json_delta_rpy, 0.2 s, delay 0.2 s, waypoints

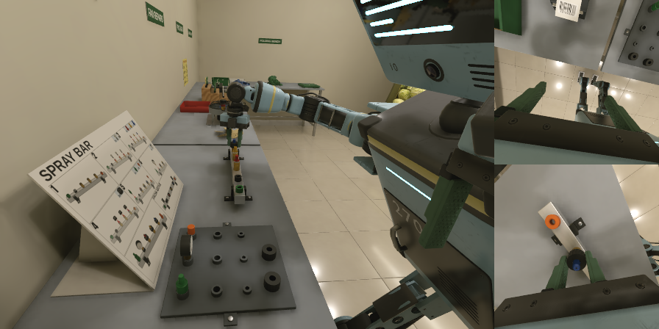R 465 -612 949, 1 0 -100, -94 35 0, 32. L 316 245 1147, 0 0 -100, 0 -100 0, 110. Base. Camera 521 351 1303, -11 -90 -42, -99 10 4

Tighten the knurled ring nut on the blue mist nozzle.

{"right": {"position": {"x": -0.6, "y": 0.4, "z": 0.7}, "rotation": {"roll": -0.6, "pitch": 0.6, "yaw": -38.8}, "grip": 0.22}, "left": {"position": {"x": 0.2, "y": -0.3, "z": 0.0}, "rotation": {"roll": -0.3, "pitch": -0.2, "yaw": 0.0}}, "base": {"forward": -0.1, "left": 0.0, "turn_left": 0.0}}
